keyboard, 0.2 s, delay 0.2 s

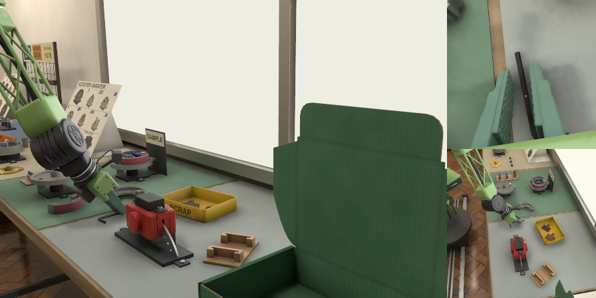R -259 390 1089, 43 80 43, 70 1 -72, 19. Base. Camera 395, 0 21 98, 100 2 0

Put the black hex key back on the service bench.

> r8
